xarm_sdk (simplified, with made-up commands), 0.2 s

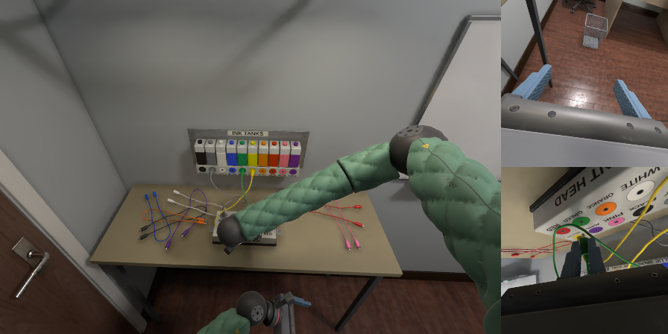R 676 10 950, 65 -30 -69, 42 91 0, 13. L 403 -168 812, 0 -87 -50, -100 0 0, 99. Base. Camera 146 4 1673, 76 3 -65, 4 -100 0
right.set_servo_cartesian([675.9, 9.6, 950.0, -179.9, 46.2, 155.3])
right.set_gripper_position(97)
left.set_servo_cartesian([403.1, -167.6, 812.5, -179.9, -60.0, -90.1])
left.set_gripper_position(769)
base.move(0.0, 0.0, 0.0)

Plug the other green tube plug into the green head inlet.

right.set_servo_cartesian([678.2, 8.9, 946.5, -179.7, 45.9, 155.4])
right.set_gripper_position(0)
left.set_servo_cartesian([403.2, -167.7, 812.5, -180.2, -60.0, -89.9])
base.move(0.1, 0.0, 0.0)
